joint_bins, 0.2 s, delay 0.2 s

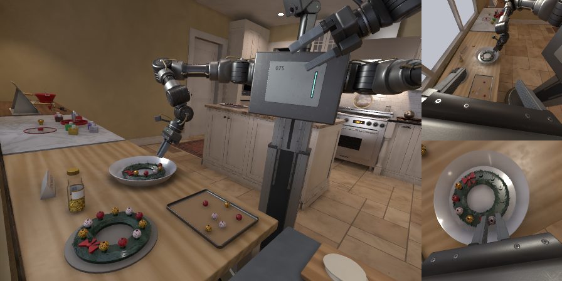R joints 87 69 -121 130 -63 -50 -1, 398 -461 77, 40 -25 -88, -54 -84 0, 18. L joints 95 39 -58 111 -63 30 -107, 465 63 477, -7 -83 -56, -95 23 -22, 110. Torso joints 777. Camera 1078 147 389, -85 -46 -25, -49 87 9

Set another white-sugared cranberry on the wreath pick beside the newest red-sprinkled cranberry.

127 130 128 128 131 128 125 36 128 127 128 129 128 127 130 255 128
